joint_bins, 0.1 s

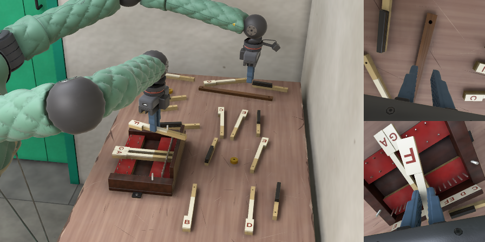R joints 115 20 -108 113 -72 73 -76, 627 88 135, 0 0 -100, 31 95 0, 11. L joints 109 52 -119 72 -74 81 7, 912 553 85, -1 0 -100, -15 -99 0, 23. Torso joints 544. Base. Camera 892 -1284 1024, -11 84 -53, 99 13 1

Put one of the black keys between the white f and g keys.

127 127 130 130 127 129 120 16 124 124 129 114 130 129 118 53 128 128 128 128
